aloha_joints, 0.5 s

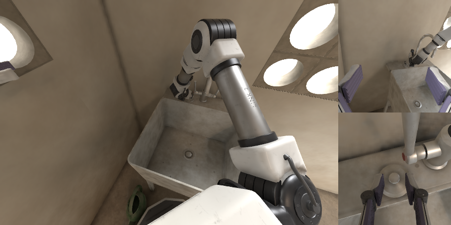R joints 122 8 98 79 39 144, 641 -430 903, 36 -61 -71, -85 -52 1, 35. L joints 157 28 104 73 -63 61, 586 201 1280, 38 -92 -7, -91 -38 15, 96. Torso joints 647. Camera 127 -35 1457, 59 -29 -75, -44 -90 0
[2.744, 0.481, 1.808, 1.281, -1.107, 1.070, 1.00, 2.134, 0.136, 1.711, 1.371, 0.674, 2.510, 0.36, 0.647]

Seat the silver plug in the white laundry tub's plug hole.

[2.744, 0.481, 1.808, 1.281, -1.107, 1.070, 1.00, 2.097, 0.158, 1.667, 1.347, 0.671, 2.507, 0.36, 0.647]
